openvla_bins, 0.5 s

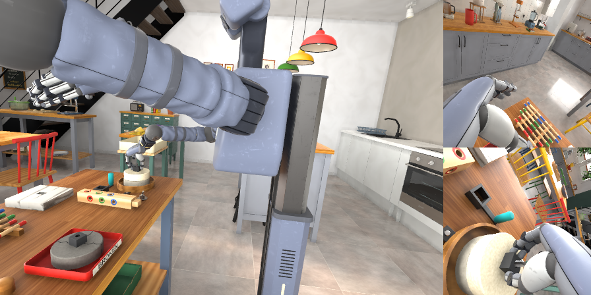R -417 94 1090, -5 82 56, -99 -9 4, 28, tips 14 24 125, 24 67 126, 6 68 126, -10 43 56, -22 42 51. L -364 -125 515, -76 44 47, 46 -14 88, 96, tips 15 12 123, 21 -106 124, 4 -106 125, -13 -107 122, -28 -104 102. Base. Camera 436, 8 -98 -19

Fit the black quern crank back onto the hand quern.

114 99 108 127 129 128 151 128 116 128 128 139 128 128 139 128 128 127 133 128 127 131 128 128 128 128 128 128 255 128 128 128 128 128 128 128 128 128 128 128 128 128 128 128 128 128 128
